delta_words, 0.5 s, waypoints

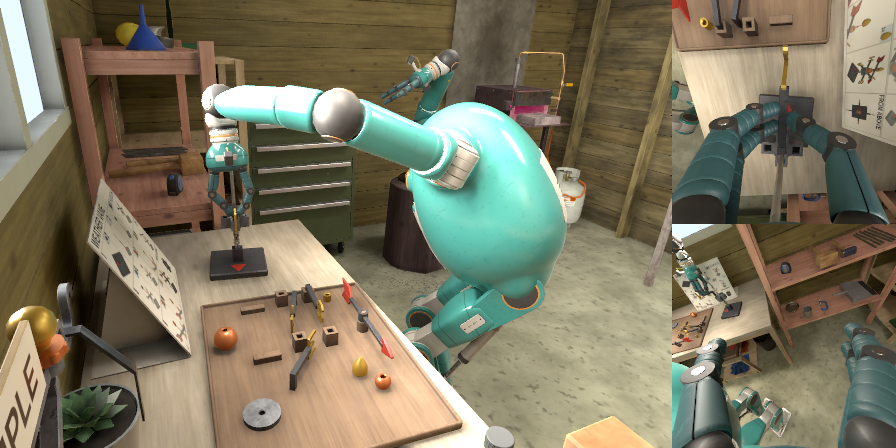R 196 164 1566, -82 50 -29, -21 21 95, 126, tips 0 -75 146, 12 74 147, -12 74 147. L -222 351 944, 10 98 -17, -97 6 -24, 4, tips 0 10 145, 12 -11 146, -12 -11 147. Base. Camera 525, 1 37 93, 100 -2 0

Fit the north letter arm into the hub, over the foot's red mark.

R right 0 L down 9 away 1 close 4t500480490i500517492m500517492 B500500500
